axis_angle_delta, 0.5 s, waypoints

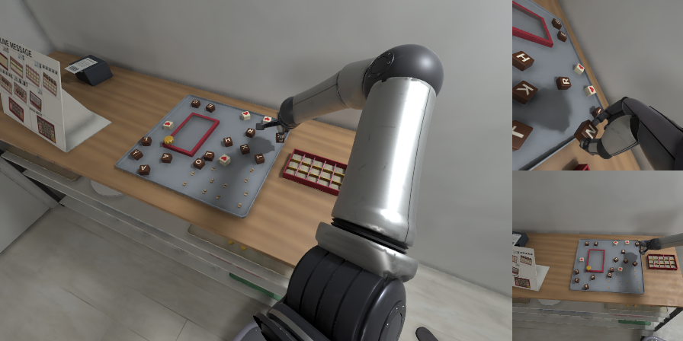R 454 -533 879, 2 -3 -100, 70 -71 3, 15, tips 12 19 105, 13 55 105, 5 37 57, -8 34 51. Base. Head -46 52. Camera 104 -57 1427, 43 -44 -78, -72 -70 0

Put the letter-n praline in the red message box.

position: -10.1 -2.8 -0.1; rotation: 0.00 0.00 1.00 37.7; gripper: 0.0; thumb: 0.1 0.8 -0.2; index: 0.1 -0.7 -0.2; middle: 0.0 0.0 0.0; ring: 0.0 0.0 0.0
base: 0.0 0.0 0.0
